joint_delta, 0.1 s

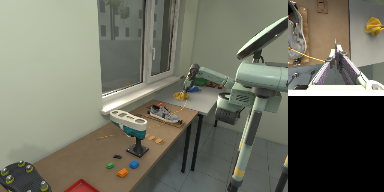R joints 100 99 -69 111 -96 91 11, 620 -370 996, 33 -30 -89, -4 -95 30, 2. Torso joints 621. Base. Camera 157 1003 1439, 51 -79 -33, -83 -55 3

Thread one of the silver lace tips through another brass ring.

R491495482535506487327498
